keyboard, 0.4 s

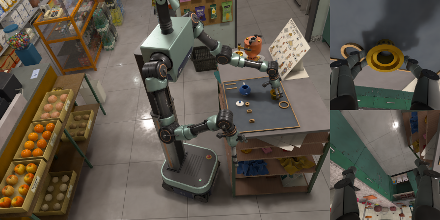R 161 1126 755, 27 96 -12, 41 0 91, 126, tips 0 -75 146, 12 74 147, -12 74 147. L 528 1353 1361, 21 98 3, -15 0 99, 77, tips 0 50 146, 12 -45 146, -12 -45 146. Base. Camera 2268, -14 70 70, 98 19 0

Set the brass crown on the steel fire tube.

L> x22 thumb 0 -11 -1 index 0 9 0 middle 0 8 0
